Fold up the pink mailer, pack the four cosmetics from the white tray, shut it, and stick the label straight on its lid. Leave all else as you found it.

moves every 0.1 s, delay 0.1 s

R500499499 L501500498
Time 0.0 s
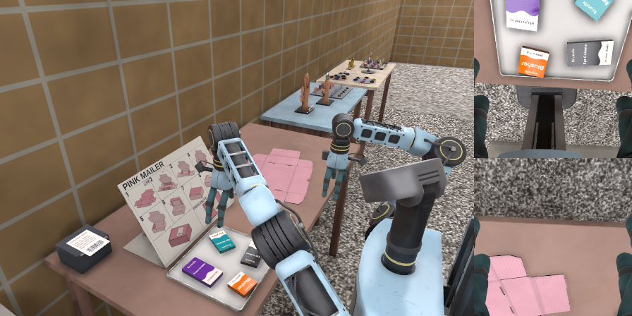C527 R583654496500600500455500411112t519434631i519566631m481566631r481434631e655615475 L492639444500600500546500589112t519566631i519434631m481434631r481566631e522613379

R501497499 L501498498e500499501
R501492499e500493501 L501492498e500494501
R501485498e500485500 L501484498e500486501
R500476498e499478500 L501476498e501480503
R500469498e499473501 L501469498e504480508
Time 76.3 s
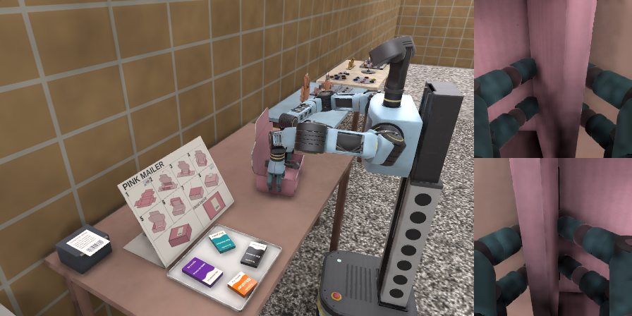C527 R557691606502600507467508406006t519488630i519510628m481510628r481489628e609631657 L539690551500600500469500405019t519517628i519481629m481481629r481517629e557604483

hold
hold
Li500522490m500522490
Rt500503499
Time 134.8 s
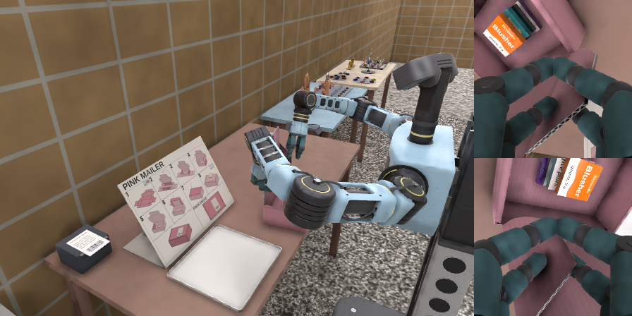C527 R554649545480592467503467406000t519498626i519508626m481514630r481486632e633620592 L526650491518591536419535453000t519505630i519495631m481497629r481513632e540603399

Rt500503499i500494498m500486493r500527488
Rt500496502i500504502m500496498r500518494
Rt500493503i500509503m500501499r500513496
Rr500513497
Rt500501500i500499500m500493497r500519493
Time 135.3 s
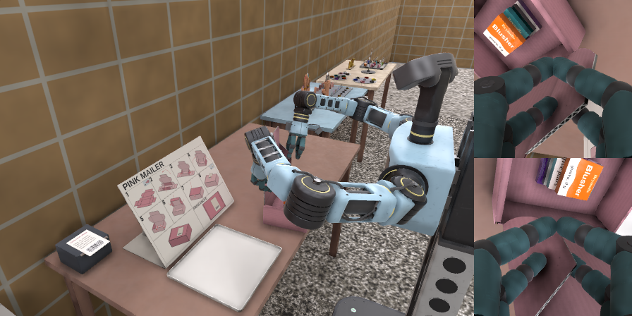C527 R554649545480592467503467406004t519493629i519513628m481516631r481486632e633620592 L526650491518591536419535453000t519505630i519495631m481497629r481513632e540603399

Rt500512494i500484492m500480490r500531485
Rt500519489i500473485m500471483r500540476
Rt500515491i500477487
Rt500509495i500485492m500477487r500536480
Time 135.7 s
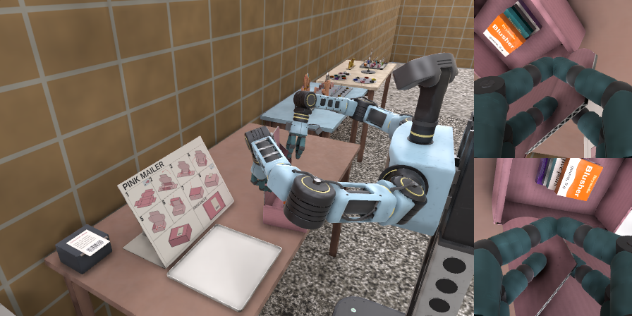C527 R554649545480592467503467406000t519498626i519508626m481514630r481486632e633620592 L526650491518591536419535453000t519505630i519495631m481497629r481513632e540603399

Rt500503500i500494498m500486494r500528488
Rt500496502i500504502m500496498r500518494
Rt500493503i500509503m500501499r500513496
Rm500501499r500513496
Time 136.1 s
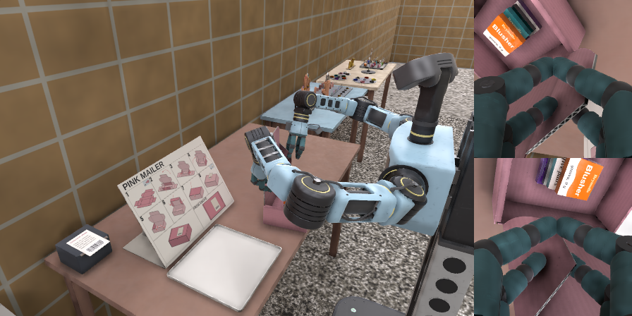C527 R554649545480592467503467406000t519496628i519510627m481515631r481486632e633620592 L526650491518591536419535453000t519505630i519495631m481497629r481513632e540603399

Rt500501500i500499500m500493497r500520493
Rt500512494i500484492m500480490r500531485
Rt500519489i500473485m500471483r500540476
Rt500515491i500477487
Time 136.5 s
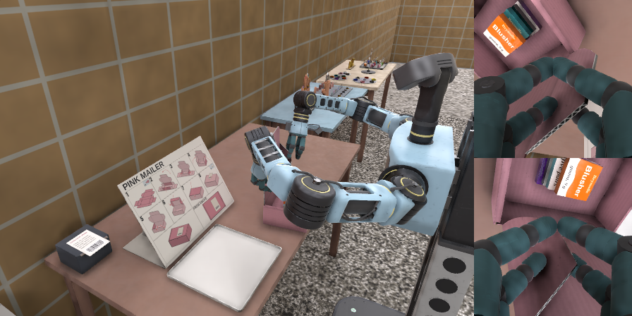C527 R554649545480592467503466406000t519498627i519509626m481515630r481486632e633620592 L526650491518591536419535453000t519505630i519495631m481497629r481513632e540603399

Rt500509495i500485492m500477487r500536480
Rt500503499i500494498m500486494r500528488
Rt500496502i500504502m500496498r500518494
Rt500493503i500509503m500501499r500513496
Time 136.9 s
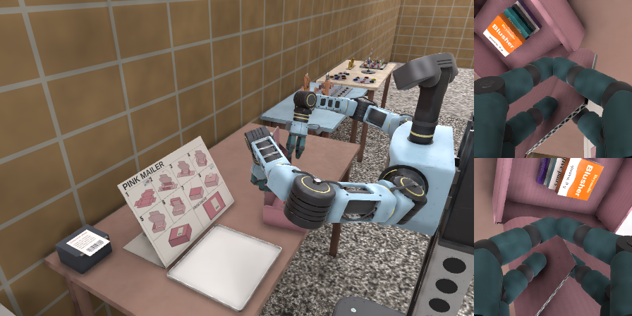C527 R554649545480592467503467406000t519497627i519509627m481515630r481486632e633620592 L526650491518591536419535453000t519505630i519495631m481497629r481513632e540603399

hold
Rt500501500i500499500m500493497r500520493
Rt500511495i500483493m500480491r500531485
Rt500518489i500473485m500471483r500540476
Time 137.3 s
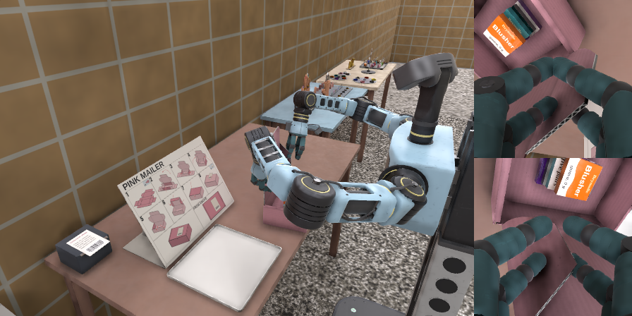C527 R554649545480592466503466406000t519495628i519511628m481516630r481486632e633620592 L526650491518591536419535453000t519505630i519495631m481497629r481513632e540603399

Rt500515491i500477487m500472484
Rt500509495i500486492m500478488r500535481
Rt500502499i500495498m500487494r500527488
Rt500496502i500505502m500497498r500517494
Rt500493503i500509503m500501500r500513497
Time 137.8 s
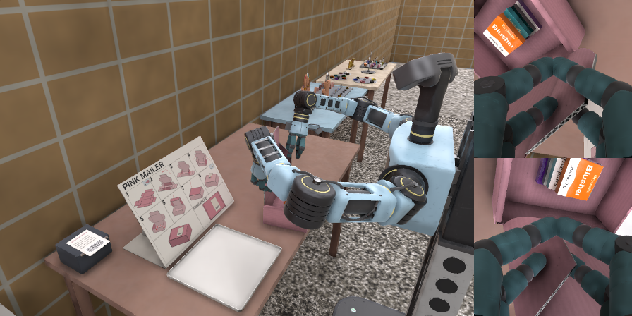C527 R554649545480592467503467406000t519497627i519509627m481514630r481486632e633620592 L526650491518591536419535453000t519505630i519495631m481497629r481513632e540603399

hold
Rt500502499i500498499m500492496r500521492
Rt500513494i500482492m500479490r500532484
Rt500519490i500473485m500471483r500540476
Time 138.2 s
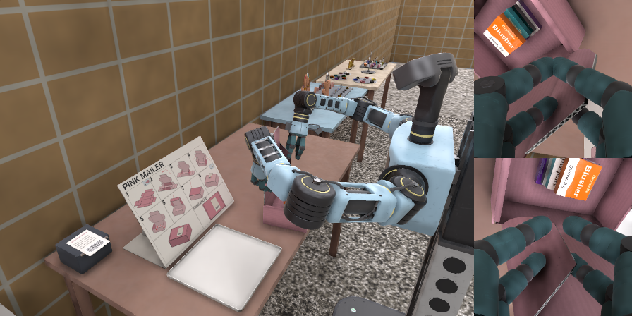C527 R554649544480592466503466406004t519493629i519514628m481516631r481486632e633620592 L526650491518591536419535453000t519505630i519495631m481497629r481513632e540603399

Rt500514492i500478488
Rt500507496i500487493m500479489r500534482
Rt500501500i500497499m500489495r500525490
Rt500494502i500507502m500499499r500515495
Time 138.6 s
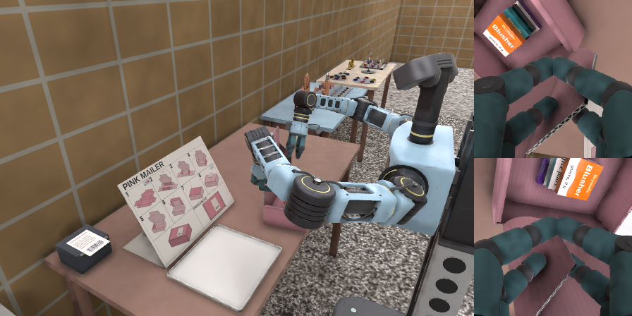C527 R554649545480592467503467406000t519498627i519508627m481514630r481486632e633620592 L526650491518591536419535453000t519505630i519495631m481497629r481513632e540603399

Rt500493503i500509503m500501500r500514497 L502500503500498499500
Rt500495502r500514496 L501500501500491500500
Rt500505498i500493497m500488495r500525490 L501500502500483500500
Rt500515492i500478489m500475487r500535481 L501499503500476500500
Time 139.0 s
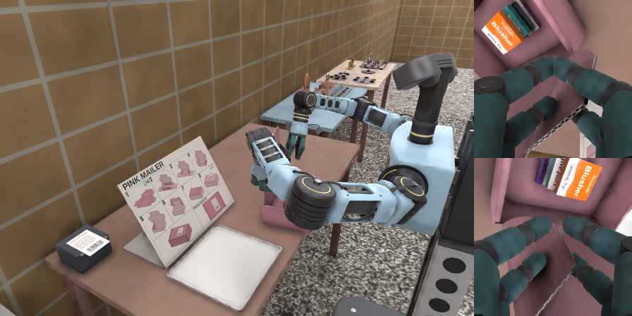C527 R554649545480592466504466406006t519492629i519515629m481517631r481486632e633620592 L526650492515591538423534447000t519505630i519495631m481497629r481513632e540603398

Rt500518490i500473485m500470483r500539476 L500499506500470500500e504490497
Rt500513493i500480489r500539476 L499499509500467500500
Rt500507497i500489495m500481491r500532484 L498500511500467500500
Rt500501500i500499499m500491496r500523490 L497500511501470500500
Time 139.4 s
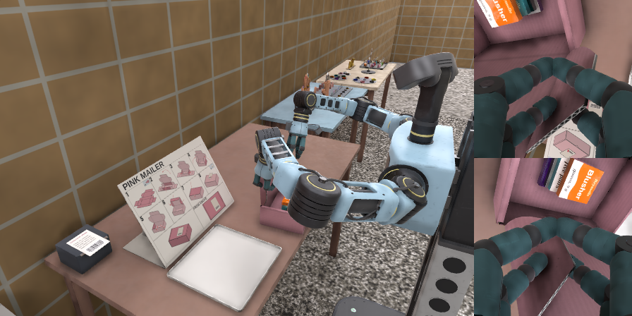C527 R554649544480592466504466406000t519498627i519508626m481513629r481487632e633620592 L525650493500592540446534423000t519505630i519495631m481497629r481513632e542600397

Rt500494503i500508503m500501500r500513496 L497500510501475500500
Rt500493502i500509503m500502500r500511496 L497500508501481500500
L498500506501487500500
Rt500505497i500492497m500487495r500522490 Lm500526482
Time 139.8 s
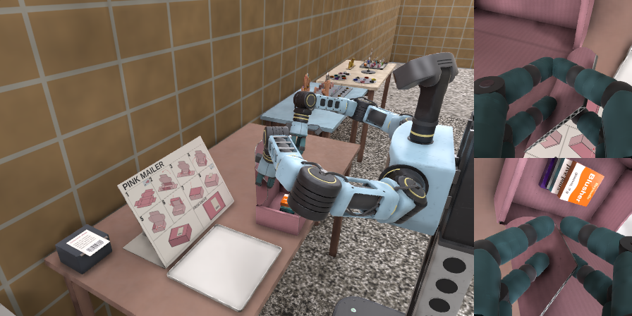C527 R554650544480592465505465406008t519491629i519516629m481517630r481489632e633621592 L524650496491592539466534412000t519505630i519495631m481496629r481512632e542597399

Rt500515492i500478489m500475488r500532482
Rt500518490i500473485m500470484r500536477 L500500501
Rt500513493i500480489
Rt500506497i500489495m500480491r500529484 Li500531478
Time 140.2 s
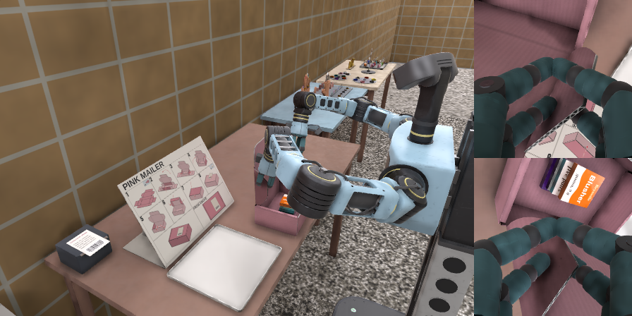C527 R554650544480592465505465406000t519498626i519508626m481514629r481490632e633621592 L524650496489592539468534411000t519505630i519495631m481496629r481513632e542597399

Rt500500501i500499500m500490496r500520491 Lt500481489
Rt500494503i500508503m500500499r500510496
Rt500493503i500509503m500501500r500510497
Rt500495502
Rt500506497i500491496m500486495r500522490
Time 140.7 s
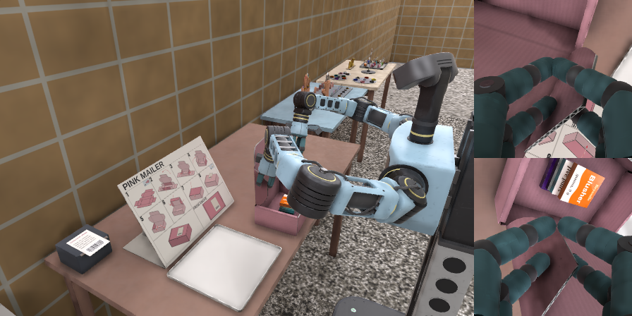C527 R554650544480592465505465406006t519492629i519515629m481517630r481490632e633621592 L524650496489592539468534411000t519505630i519495631m481496629r481513632e542597399

Rt500516491i500477488m500474487r500532480
Rt500518490i500473485m500470484r500535477
Rt500512493i500481489
Rt500506497i500490495m500481491r500528484
